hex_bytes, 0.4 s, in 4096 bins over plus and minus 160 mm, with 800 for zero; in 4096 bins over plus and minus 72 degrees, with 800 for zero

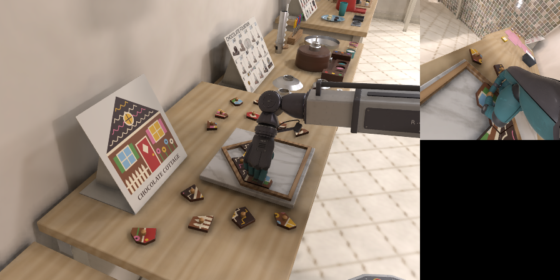R 177 694 832, 2 100 0, -34 0 -94, 0, tips 18 36 104, 19 59 104, 7 33 70, -8 28 65, -17 31 57. Base. Camera 721, 2 55 83, 100 -4 0

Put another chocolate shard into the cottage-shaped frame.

8047FA7F2800800800F6D80579680B7EE8608178008008008057FE80E8007FE806800800800
